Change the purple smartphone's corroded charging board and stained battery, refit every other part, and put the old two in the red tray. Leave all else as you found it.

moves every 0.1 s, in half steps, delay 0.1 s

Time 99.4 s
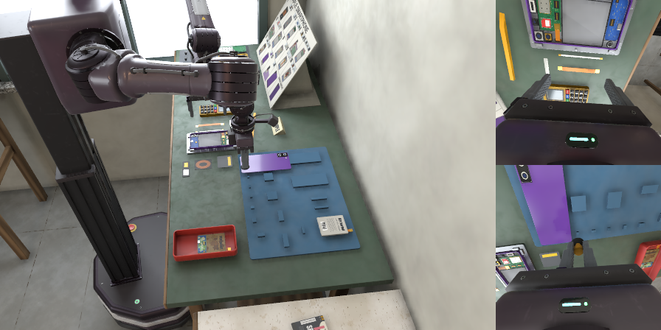C547 R491725457501599487510487401017e485613408 L456728523499599511400500491105e443621581

R576498436504500500500e479514441 L496534481523500503500e540520415
R575498439506500499500e480514451 L497520490e517518458
R573498438504500500500 L497506499502500499500e504504491
R575498439504500500500
R577498438504500500500
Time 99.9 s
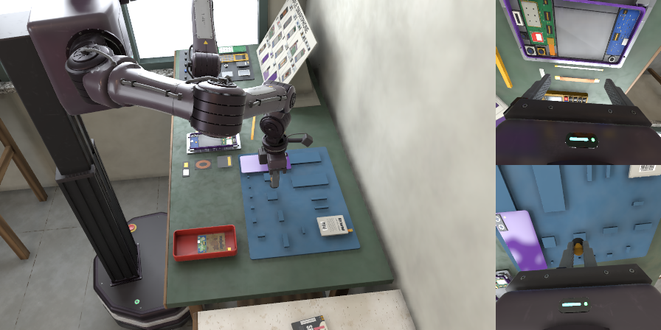C547 R512725438501600492510492401017e478616392 L456733519498597526400500490105e454625561

R576498436504500500500
R575498434506500499500
R573498435506500499500
R574496437504500500500
R575496439504500500500e517524532
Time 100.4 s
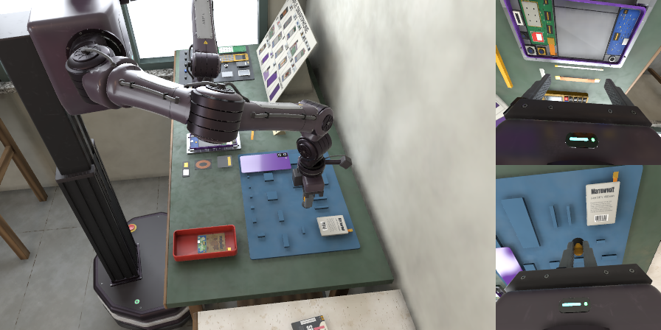C547 R534725419500600498510498401017e477617389 L456733519498597526400500490105e454625561

R566496447504500500500
R534496471
hold
hold
hold
